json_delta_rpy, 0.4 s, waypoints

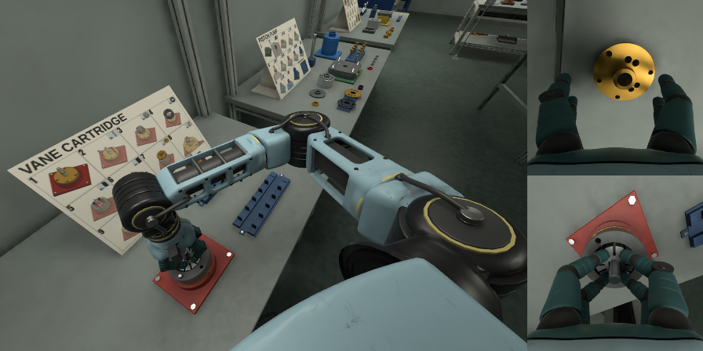R 356 3 95, 0 0 -100, -10 -99 0, 13, tips 18 -15 131, 19 14 131, -19 12 131, -19 -12 131. L 305 534 47, 1 0 -100, 70 -72 0, 112, tips 18 66 131, 19 -66 132, -19 -66 132, -19 66 131. Base. Camera 115 -43 572, 53 -38 -76, -58 -81 0

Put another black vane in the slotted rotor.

{"right": {"position": {"x": 0.1, "y": -1.4, "z": 18.3}, "rotation": {"roll": 0.0, "pitch": 0.1, "yaw": 0.0}, "grip": 0.12, "thumb": {"thumb_x": 0.0, "thumb_y": 0.9, "thumb_z": -0.6}, "index": {"index_x": 0.0, "index_y": -2.2, "index_z": -1.1}, "middle": {"middle_x": 0.0, "middle_y": -3.1, "middle_z": -1.1}, "ring": {"ring_x": 0.0, "ring_y": 2.8, "ring_z": -1.1}}, "left": {"thumb": {"thumb_x": 0.1, "thumb_y": 0.1, "thumb_z": 0.0}, "index": {"index_x": 0.0, "index_y": -0.5, "index_z": -0.2}, "ring": {"ring_x": 0.0, "ring_y": -0.1, "ring_z": 0.1}}}
